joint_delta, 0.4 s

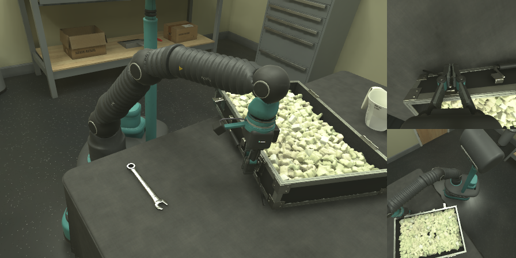R joints -57 33 49 0 98 -47, 410 532 49, 0 -1 -100, -97 -24 0, 4. Torso joints 147. Camera 977 429 540, -82 -6 -57, -13 99 8

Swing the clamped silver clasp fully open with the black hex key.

R508487514502497493496
